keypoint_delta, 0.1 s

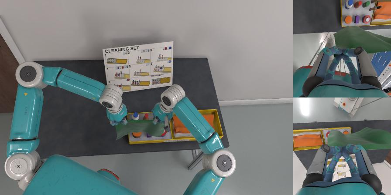R 130 993 440, -13 99 -1, -74 -9 66, 2, tips 0 -8 119, 8 0 119, 0 7 119, -7 0 118. L -39 993 431, 14 99 0, 66 -9 75, 2, tips 0 9 120, 9 0 120, 0 -6 119, -6 0 119. Base. Camera 2167, 7 87 48, 100 -8 0

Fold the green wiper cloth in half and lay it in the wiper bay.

R499500501497500502504501496t500513491i479500485m500481486r520500486 L500500501496501496502500502t500485490i475500482m500521484r520500484 B506505444
